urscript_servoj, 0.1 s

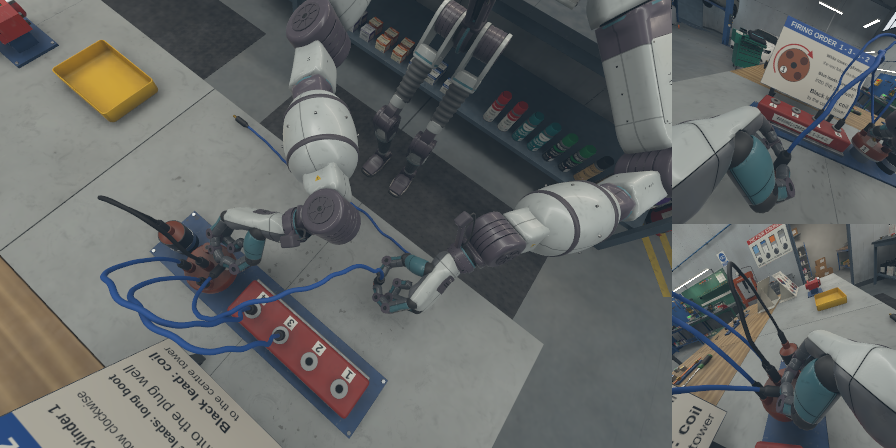R joints 92 -1 -65 52 -3 -97 156, 1011 11 115, 80 -5 -60, -9 -100 -4, 0, tips 24 50 133, 28 65 135, 8 54 89. L joints 62 59 -46 102 47 -33 88, 826 275 67, 34 -73 -60, -90 -44 3, 6, tips 24 -39 133, 27 -75 136, 9 -56 78. Torso joints 465. Base. Camera 994 231 719, -31 -16 -94, -64 77 8
servoj([1.6071, -0.0259, -1.1363, 0.9159, -0.0571, -1.6868, 2.7263]) # right
rq_move(255) # right
set_thumb([0.024, 0.050, 0.133]) # right
set_index([0.028, 0.065, 0.135]) # right
set_middle([0.008, 0.054, 0.089]) # right
servoj([1.0891, 1.0216, -0.7997, 1.7742, 0.8196, -0.5765, 1.5414]) # left
rq_move(242) # left
set_thumb([0.024, -0.039, 0.133]) # left
set_index([0.027, -0.075, 0.136]) # left
set_middle([0.009, -0.056, 0.078]) # left
set_torso([0.465])
set_base([0.000, 0.000, 0.0000])

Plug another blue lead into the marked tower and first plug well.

servoj([1.6073, -0.0266, -1.1364, 0.9144, -0.0572, -1.6861, 2.7264]) # right
set_thumb([0.024, 0.050, 0.132]) # right
set_index([0.028, 0.064, 0.134]) # right
set_middle([0.008, 0.054, 0.085]) # right
rq_move(255) # left
set_thumb([0.025, -0.045, 0.131]) # left
set_index([0.028, -0.069, 0.132]) # left
set_base([0.000, 0.000, 0.0001])
